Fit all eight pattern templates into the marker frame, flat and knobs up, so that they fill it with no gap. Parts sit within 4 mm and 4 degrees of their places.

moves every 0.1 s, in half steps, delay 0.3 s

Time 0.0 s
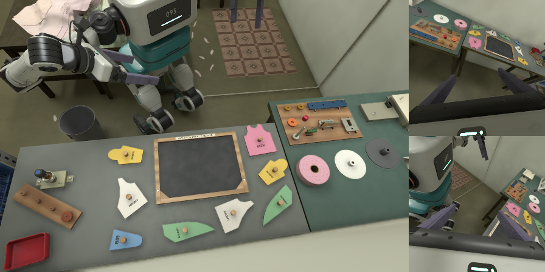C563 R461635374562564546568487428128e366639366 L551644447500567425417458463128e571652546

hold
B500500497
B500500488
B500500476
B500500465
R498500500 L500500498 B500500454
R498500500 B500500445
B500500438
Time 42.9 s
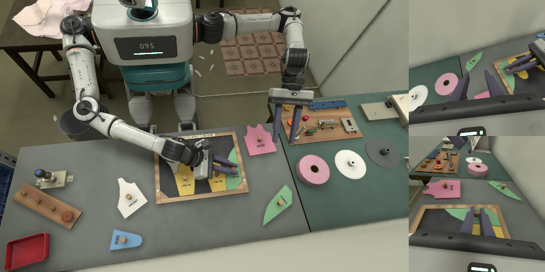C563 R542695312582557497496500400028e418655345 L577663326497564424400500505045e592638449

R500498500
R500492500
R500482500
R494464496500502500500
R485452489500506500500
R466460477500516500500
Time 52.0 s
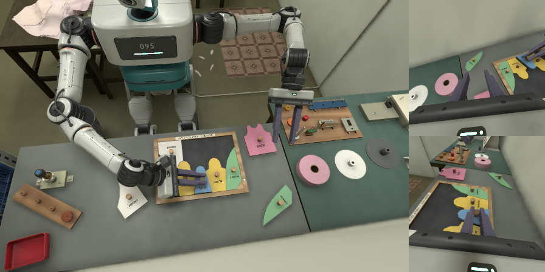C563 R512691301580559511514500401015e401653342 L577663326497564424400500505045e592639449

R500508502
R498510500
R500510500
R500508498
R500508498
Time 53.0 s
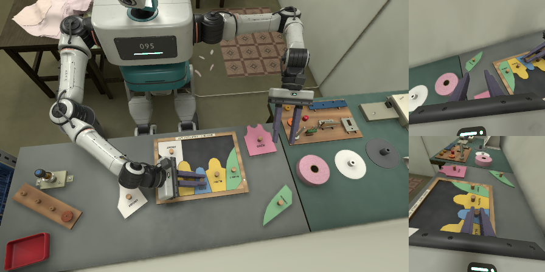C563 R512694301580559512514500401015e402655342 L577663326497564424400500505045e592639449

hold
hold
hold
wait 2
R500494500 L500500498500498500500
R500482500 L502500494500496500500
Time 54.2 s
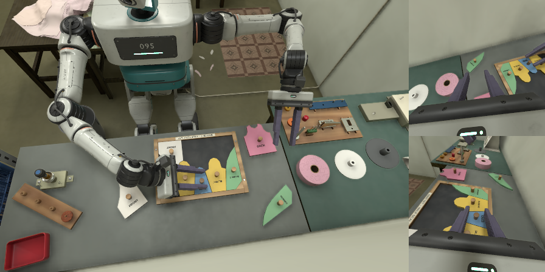C563 R512689301580559512514500401044e401653342 L578663323501564424400500498045e593638447

R428422504500518500500 L506498443498466498500
R424440504500518500500 L506500443498466500500
R426466502500518502500 L503502442498466500500
R426486504502518502500 L505512441498466498500
R426496504502518502500e424486530 L506524443500468498500e471496414
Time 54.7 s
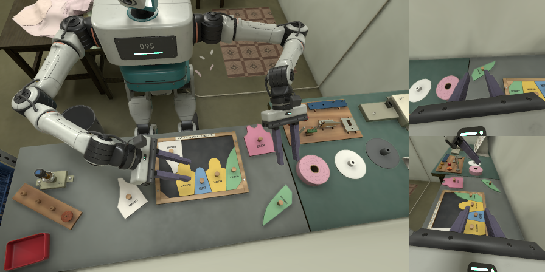C563 R497666302580560500501499400044e383641342 L579663307524563426405500469045e593638426

R424502504500518502500 L506538443500468498500
R426502502500518502500 L506550443498466498500
R426502502502518502500 L504560448498468498500
R424500504502518502500 L504562452498472498500
R424500504500518502500 L503560462498478500500
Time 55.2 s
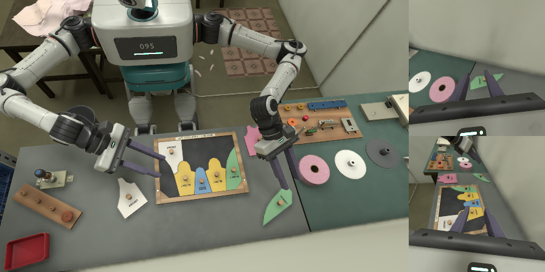C563 R475663303578561485482499402044e361637349 L581670291547563438420500440045e586637401

R426500504500518502500 L500558478500488500500
R426500504500518502500 L501546492500496500500
R424500504502518502500 L502528498
R424500504502518502500 L500514500
R426500504500518502500 L498504500500500500500
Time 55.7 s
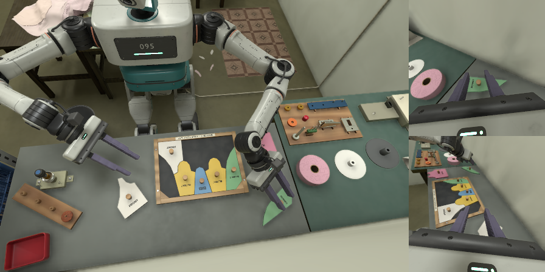C563 R454663303573562472464500407044e344636361 L581686281559562448434501425045e575644383

R426500504500518502500e460498555
R424500502502518502500e462498557 L500500500
R424502502502518502500e466502557
R424502504502518502500e470504557
R428500504500518502500e476500554
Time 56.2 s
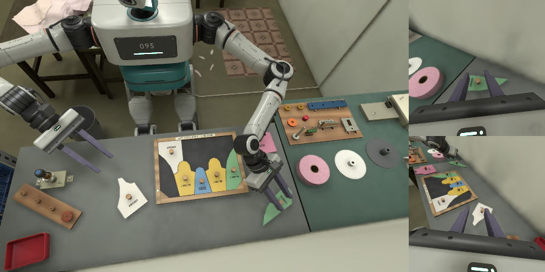C563 R433663304566563459448499415044e332636376 L581689281559562448434500425045e575645383

R434498503500518500500
R450500502502514500500
R470502500
R486502501500502502500
hold
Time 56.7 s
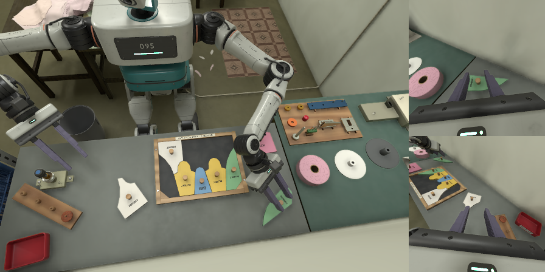C563 R412663305558564449433500426044e323637393 L581689281559562448434500425045e575645383

hold
hold
L500508500
L498516500
L498524500
L500524500
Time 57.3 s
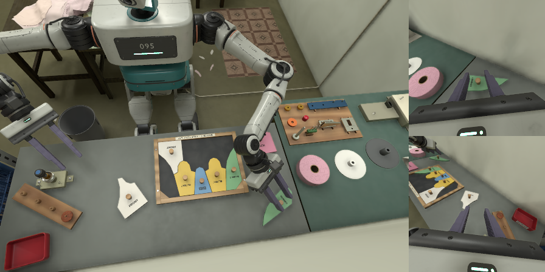C563 R410663305556564448433500426044e323637394 L581689281559562448434500425045e575645383

L500522500
L500518500
L500512500
hold
hold
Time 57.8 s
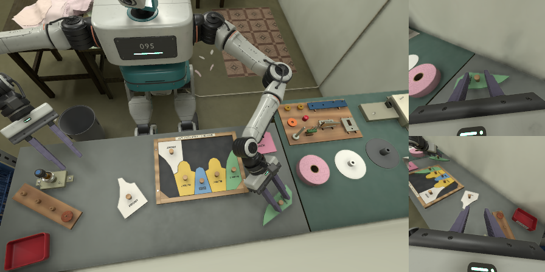C563 R410663305556564448433500426044e323637394 L581694281559562448434500425045e574648383

hold
L500498500500500500460
L500498500500500500460
L500500500500500500460
L500500500500500500467
hold
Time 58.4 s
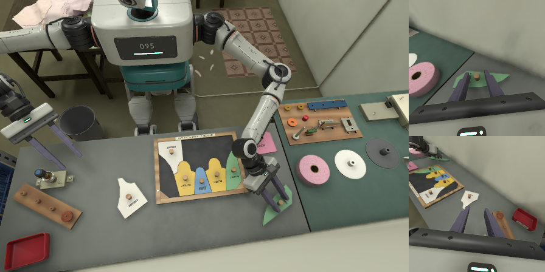C563 R410663305557564448433500426044e323637394 L581696281559562448434500425043e574648383

hold
L500496500
L500488500
L498472500
L492454501500504500500
L478450504500512500500e513476513
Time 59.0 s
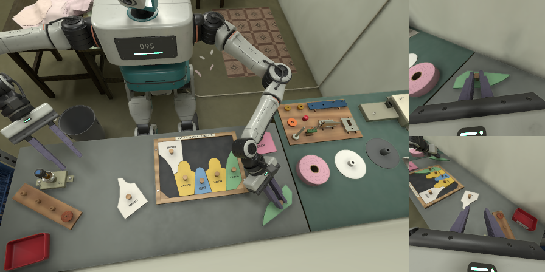C563 R410663305556564448433500426044e323637394 L581695281559562448434500425015e574648383

L460458507500522500500e520474520
L447474510500530500500e522486526
L439490511500534500500
L435498511500536500500
L433502513500538500500
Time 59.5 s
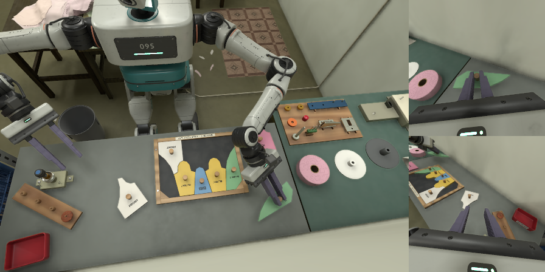C563 R410664305556564448433500426044e323637394 L575684282552561441425500434015e577643386

L435500513500538502500
L435500513500536502500
L433500511502536500500
L433500511500538500500
L433500513500538502500e509494517
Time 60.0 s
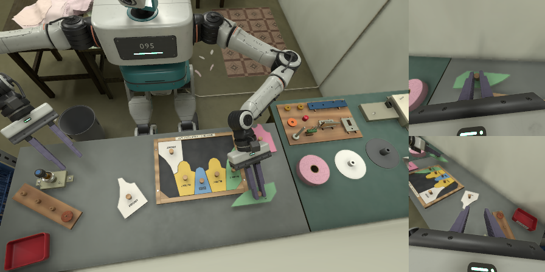C563 R410663305557564448433500426044e323637394 L554683286526561425406500467015e583643395

L433500513500536500500e509492515
L433500513500536500500
L433502515500538500500
L433500515500538500500
L435500515500536502500
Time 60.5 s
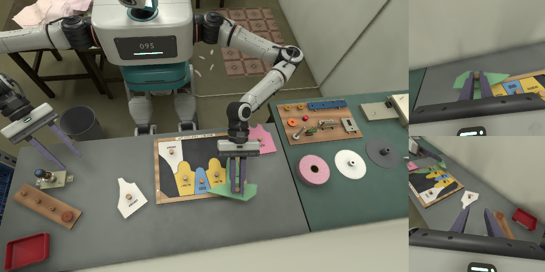C563 R410663305557564448433500426044e323637394 L535683289499561421400500502015e586642399

L435500513502536502500
L435500513502538500500
L433500515500538500500e497492492
L431500518500538500500e495492488
L433498515500536500500e488496479
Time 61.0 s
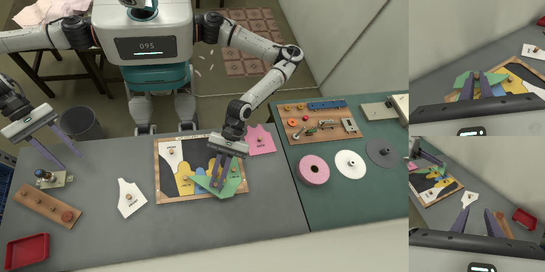C563 R410663305556564448433500426044e323637394 L519683293473562426406500534015e586642400

L435500515500536500500e488502479
L433502515500538500500e486502475
L433500517500538500500
L435500517500538500500
L435500517500538500500
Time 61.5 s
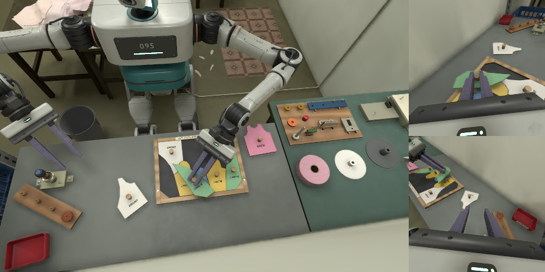C563 R410663305556564448433500426044e323637394 L500683297449562440424500565015e584641395

L437506517498536500500
L441514515498532500500
L455522512500524502500
L474530506500514500500
L490528503500508500500
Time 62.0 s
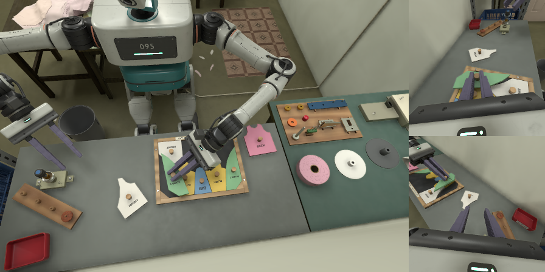C563 R410663305556564448433500426044e323637394 L482684301431562461451500587015e577644386

L498520502
L500508500
hold
hold
L500506500500498500500
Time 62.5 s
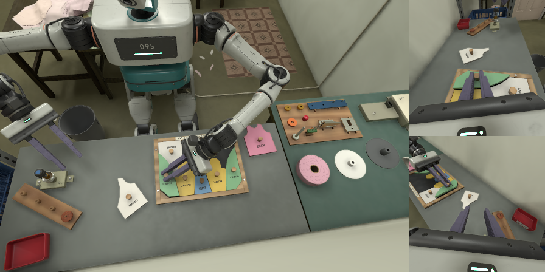C563 R410663305556564448433500426044e323637394 L477691303427561469461500592015e573650382

L498510500
L498510498
L500510498
L500510500
L500510500
L500510500
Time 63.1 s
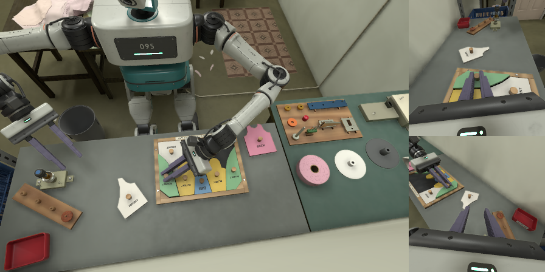C563 R410663305557564448433500426044e323637394 L476692302428562468460500592015e573650382

L500508500
hold
hold
L500504500502500500529
hold
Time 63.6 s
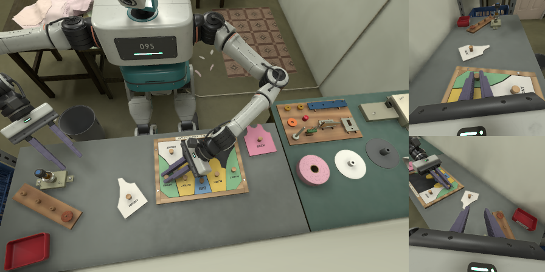C563 R410663305556564448433500426044e323637394 L476695302428561468460500592015e573651382

hold
hold
hold
hold
hold
L500494500
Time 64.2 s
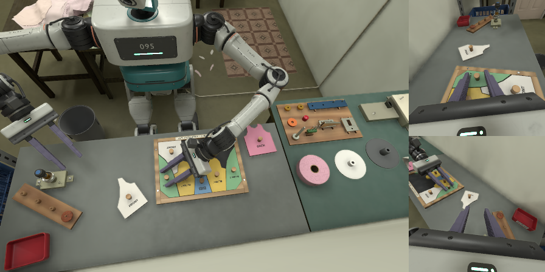C563 R410663305556564448433500426044e323637394 L476695302428562468460500592044e573652382

L498484500
L494464496500498498500
L487452493500494496500
L469460482504488494500
L452474472505482490500
L439488465507478487500e442450446
L435496461507476487500e427452446
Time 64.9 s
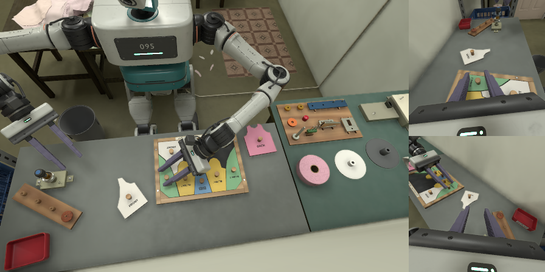C563 R410663305556564448433500426044e323637394 L475688302429563467458500591044e572647380

L433500459507476487500e418458448
L435502461509476487500
L439504465509476489500
L445508470507480491500
L464514479504486494500
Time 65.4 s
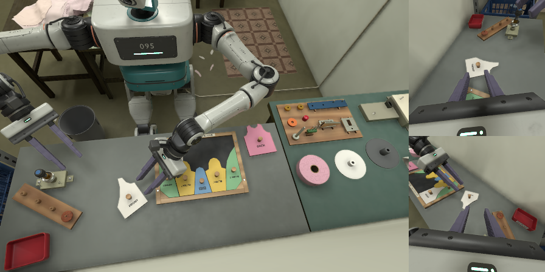C563 R410663305556564448433499426044e323637394 L458685292444572459441500581044e555635366

L481520489502492496500
L494516496
L498510500
L500504500
L502502500
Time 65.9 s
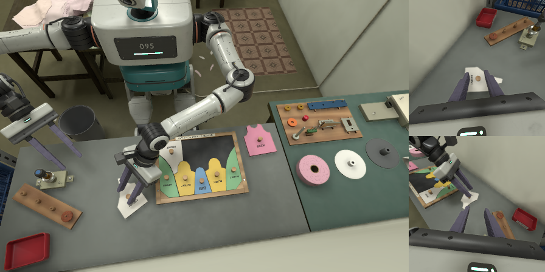C563 R410663305556564448433499426044e323637394 L446689285457579456429500570044e535632359

hold
hold
L498508500
L498516502
L498522502
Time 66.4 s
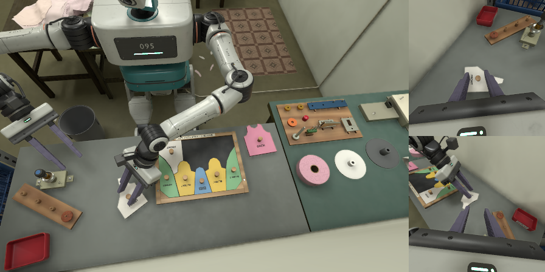C563 R410663305557564448433500426044e323637394 L446689285457579456429500570044e535632359

L500524500
L500522500
L500518500
L500510500
hold
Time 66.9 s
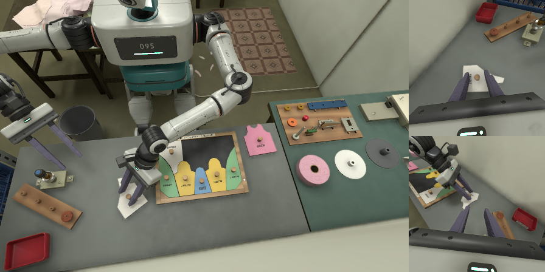C563 R410663305556564448433500426044e323637394 L446695285457579456429500570044e535635359

hold
L500500500500500500460
L500500500500500500460
L500500500500500500460
hold
L500500500500500500468
hold
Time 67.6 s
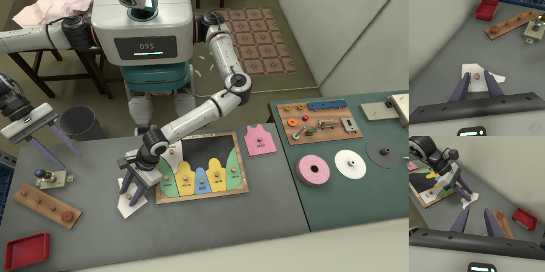C563 R410663305556564448433500426044e323637394 L446696285457579456429500570042e535636359

L500498500
L500492500
L500480500
L502462502500498500500
L508450505500492500500
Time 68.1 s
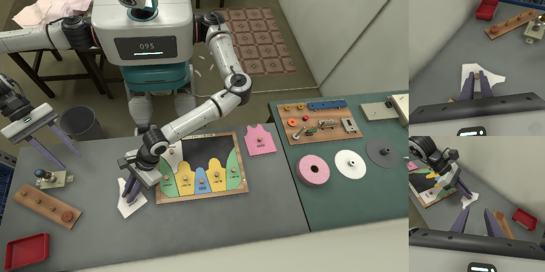C563 R410663305556564448433500426044e323637394 L446696285457579456429500570015e535636359

L521452510500482500500
L531464516500474500500
L540482519500468500500
L542496523502464500500e519468513
L544500523502464500500e513470511
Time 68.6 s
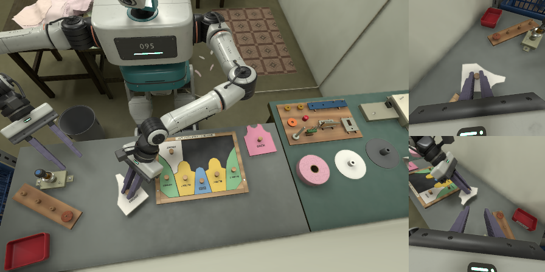C563 R410663305557564448433500426044e323637394 L450684287463579451420500560015e539627360

L544500523500464500500
L544502523500462500500
L544500523502462500500
L542500523502462500500
L544500523500464498500
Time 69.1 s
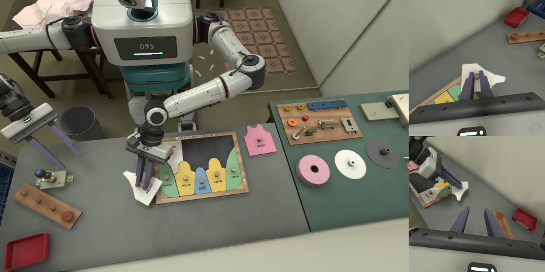C563 R410663305557564448433500426044e323637394 L461684293480578441406500533015e542621363

L544500525500464498500
L544502525500462500500
L542500523500462500500
L542500523502464500500
L544500525502464500500
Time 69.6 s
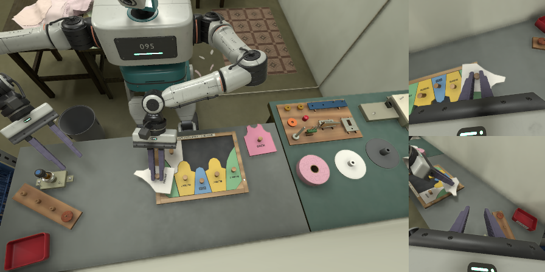C563 R410663305557564448433500426044e323637394 L473684300502579438400500498015e543618364

L544500525500462498500e492486501
L544500525500462498500
L542500525500464500500
L544502527500464500500
L544500525500462500500
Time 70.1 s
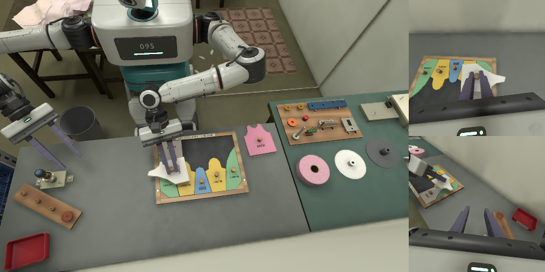C563 R410663305557564448433500426044e323637394 L487684307525578443409500459015e541615364

L542500525502462500500
L542500525502464498500
L542500525500464498500e496490502
L542500527500464500500e495474508
L542498527500464500500e497470510
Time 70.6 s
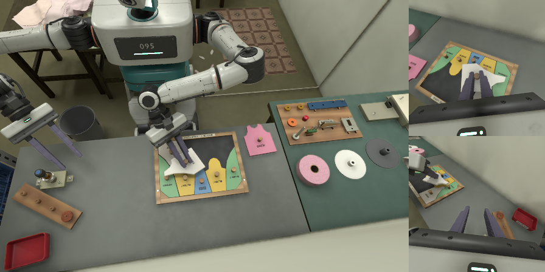C563 R410663305557564448433500426044e323637394 L499684314543579456429500430015e540615364

L544500525500462500500e495474508
L544500525502462500500e497476508
L542500527502464500500e497474510
L542500527500464500500e503482510
L540500525500464500500
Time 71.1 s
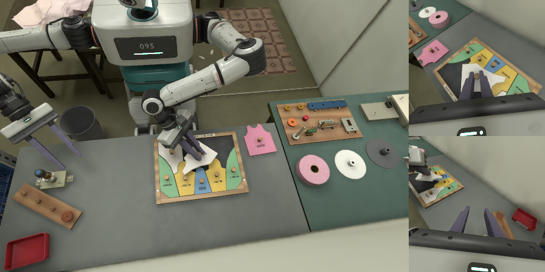C563 R410663305557564448433500426044e323637394 L510684321555579472455500411015e539610366

L542500525500464500500e510498505
L542500527500462498500e505486510
L542498527500462498500e509488509
L540500525500464500500e517498507
L538510525500468500500
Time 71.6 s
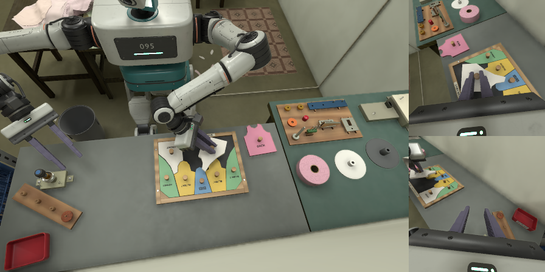C563 R410663305556564448433500426044e323637394 L521684328561579493489500401015e541606368

L534518521500472500500
L523526514500480500500
L513530507500490500500
L504524502500496500500
L500514500
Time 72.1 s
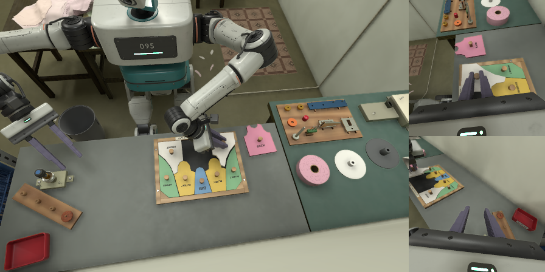C563 R410663305557564448433500426044e323637394 L532688335560579513521500402015e546607370

hold
hold
hold
L498504500
L496510502
L496512502
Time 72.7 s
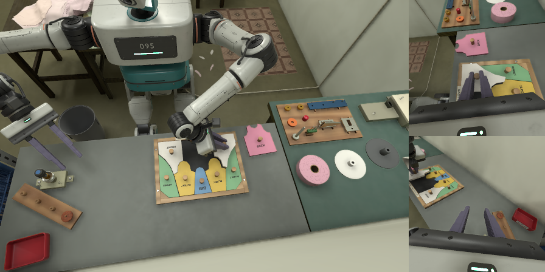C563 R410663305556564448433500426044e323637394 L533691336560579514523500403015e546609369

L498510502
L498508500
L500508500
L500508500
L500508502
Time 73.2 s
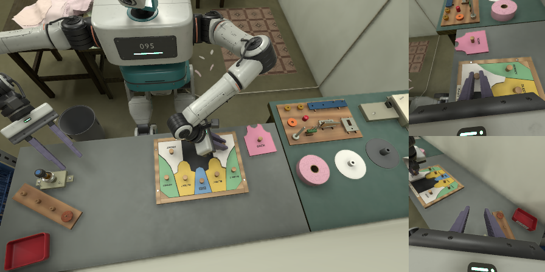C563 R410663305556564448433500426044e323637394 L532694336560579514523500403015e546610368

L500506502
L502504500
hold
L500502500
hold
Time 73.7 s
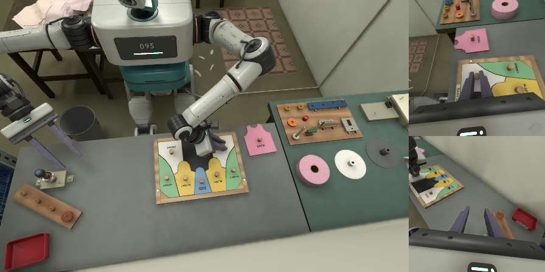C563 R410663305556564448433500426044e323637394 L532695336560579514523500403015e546611368

hold
L500502500500500500529
hold
hold
hold
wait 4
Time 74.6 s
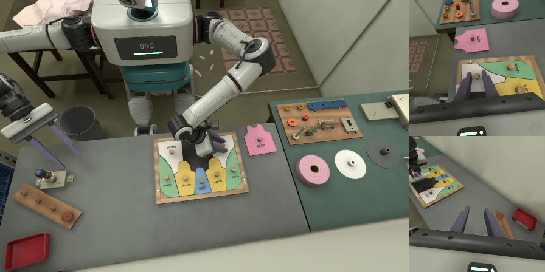C563 R410663305556564448433500426044e323637394 L532696336560579514523500403044e546611368

L500496500
L500488500
L504474502
L510458503
L527454506500498500500
L551464512500496502500
L572480516500494502500
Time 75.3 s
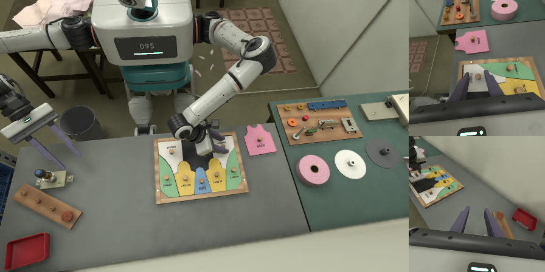C563 R410663305557564448433500426044e323637394 L532693336560579514523500403044e546610369

L582492520500494502500
L584498519500494502500
L586500519498494502500
L582502520498494502500e550502548
L576506518500494502500
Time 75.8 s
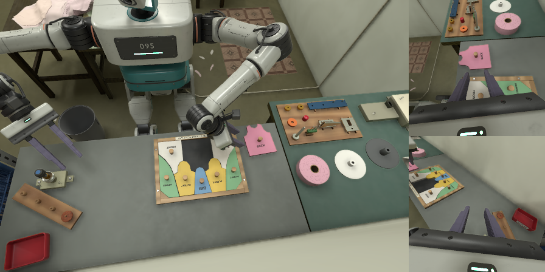C563 R410663305557564448433500426044e323637394 L547685340558580516527500404044e559606378

L557510513
L535518507500498500500
L516518503
L504512502
L500506500
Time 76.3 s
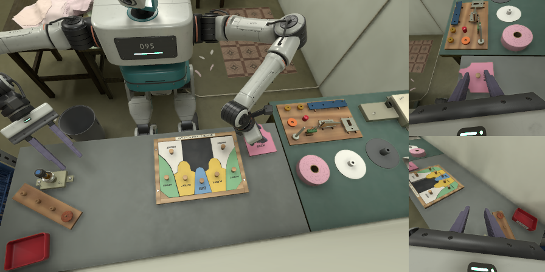C563 R410663305557564448433500426044e323637394 L568686345555582519532500405044e573608391

hold
hold
hold
L498508500
L498518500
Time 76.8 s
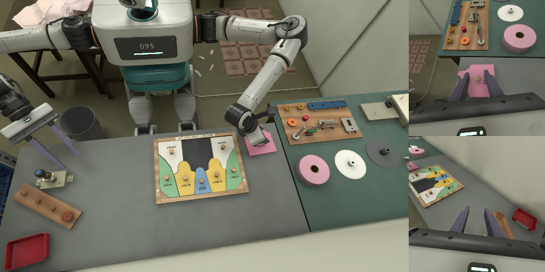C563 R410663305556564448433500426044e323637394 L571689345555581519532500405044e574609391

L498524500
L498526500
L500524500
L500518500
L500510500
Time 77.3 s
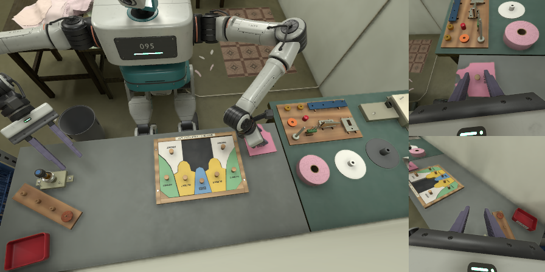C563 R410663305556564448433500426044e323637394 L570694345555581519532500405044e574611389

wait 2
L500500500500500500460
L500500500500500500460
L500500500500500500460
hold
L500500500500500500472
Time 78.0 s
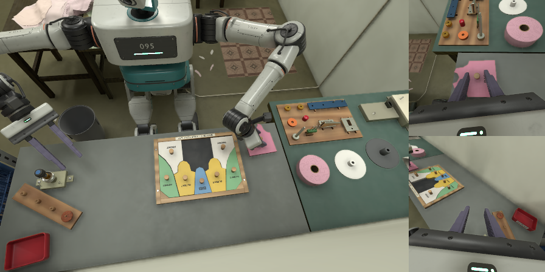C563 R410663305557564448433500426044e323637394 L570697345555581519532500405044e574613389

hold
L500498500
L500492500
L500480500
L498462500500502500500
L496450498500506500500
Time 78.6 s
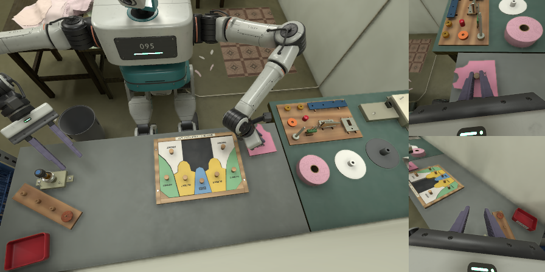C563 R410663305556564448433500426044e323637394 L570697345555581519532500405016e574613389

L492452497500512500500
L490466495500516500500
L492482497500514500500
L494494498500508500500
L496500498500504500500
